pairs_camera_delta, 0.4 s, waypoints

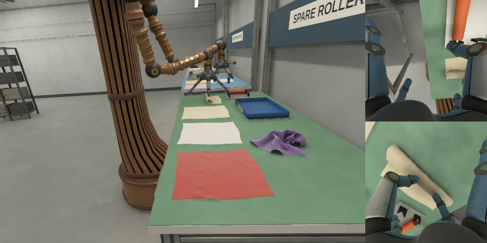R 202 -221 1464, 7 94 34, 8 -35 93, 59, tips 0 -39 179, 146 0 157, 0 40 179, -146 0 158. L 336 -354 1631, 7 94 34, 58 24 -78, 140, tips 0 80 178, 140 0 163, 0 -79 179, -146 0 157. Base. Camera 1186, -7 -94 -34

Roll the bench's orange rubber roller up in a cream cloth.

R: position x=+20 y=+2 z=-1 rotation rx=+0.2 ry=+0.0 rz=-0.2 grip=+3 thumb thumb_x=+0 thumb_y=-3 thumb_z=+1 index index_x=+0 index_y=+0 index_z=+0 middle middle_x=+0 middle_y=+0 middle_z=+0 ring ring_x=+0 ring_y=+0 ring_z=+0 | L: position x=+0 y=+0 z=+0 grip=+1 thumb thumb_x=+0 thumb_y=+0 thumb_z=+0 index index_x=+6 index_y=+0 index_z=-6 middle middle_x=+0 middle_y=+0 middle_z=+0 ring ring_x=+0 ring_y=+0 ring_z=+0 | base forward=+0 left=+0 turn_left=+0.0
